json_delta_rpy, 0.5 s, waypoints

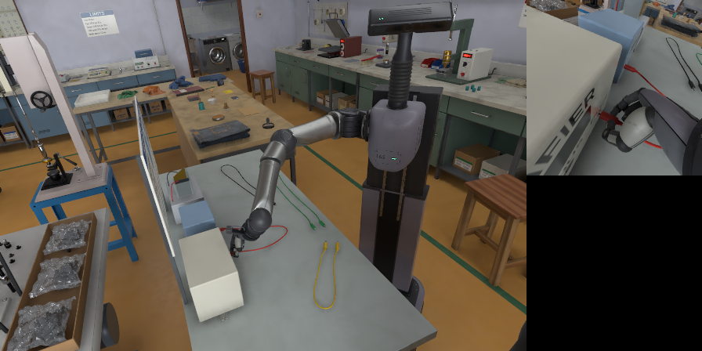R 591 -369 856, 49 -18 -85, -63 -75 -20, 1, tips 13 28 90, 15 46 93, 6 37 53, -8 37 47. Base. Camera 1168 213 1606, -71 -51 -49, -54 84 -10

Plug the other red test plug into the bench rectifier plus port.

{"arm": {"position": {"x": 8.9, "y": -5.7, "z": 0.0}, "rotation": {"roll": -0.1, "pitch": -0.2, "yaw": 0.0}, "grip": 0.00, "thumb": {"thumb_x": 5.1, "thumb_y": 22.2, "thumb_z": -14.4}, "index": {"index_x": 5.2, "index_y": -22.5, "index_z": -19.3}, "middle": {"middle_x": 0.0, "middle_y": -0.4, "middle_z": 0.3}, "ring": {"ring_x": 0.0, "ring_y": -0.4, "ring_z": 0.0}}, "base": {"forward": 0.3, "left": 0.1, "turn_left": 0.0}}
